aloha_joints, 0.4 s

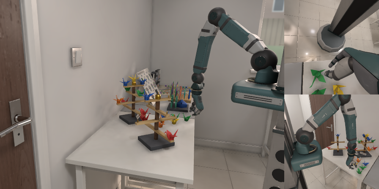R joints 5 44 128 8 -167, 434 -55 76, 57 -19 -80, -76 25 -60, 6, tips 15 32 125, 16 62 126, 7 43 74. Torso joints 715. Base. Camera -158 1197 506, 61 -76 -23, -77 -64 3
[0.088, 0.769, 2.239, 0.133, -2.914, 0.06, 0.015, 0.032, 0.125, 0.016, 0.062, 0.126, 0.007, 0.043, 0.074, 0.715, 0.000, 0.000, 0.000]

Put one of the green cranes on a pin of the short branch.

[0.092, 0.776, 2.234, 0.130, -2.918, 0.06, 0.015, 0.032, 0.125, 0.016, 0.062, 0.126, 0.007, 0.043, 0.074, 0.715, 0.000, 0.000, 0.000]
